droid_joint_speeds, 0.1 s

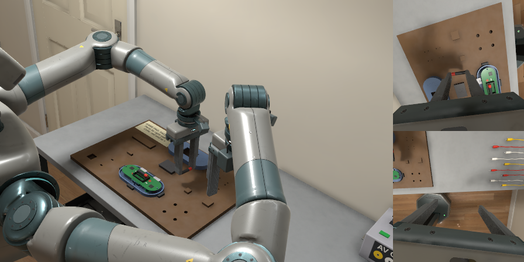R joints 123 66 -91 119 -63 108 -123, 443 -367 278, 0 0 -100, 0 -100 0, 128. L joints 100 18 -99 95 -82 83 -10, 600 19 75, 0 0 -100, -100 -7 0, 43. Torso joints 594. Base. Camera -91 -901 945, 52 66 -54, 81 -58 6

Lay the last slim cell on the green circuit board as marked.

[0.00, 0.00, 0.00, 0.00, 0.00, 0.00, 0.00, 0.00, 0.09, 0.21, -0.06, 0.50, -0.01, -0.08, 1.85, 0.68, 0.000, 0.000, 0.000, 0.00]
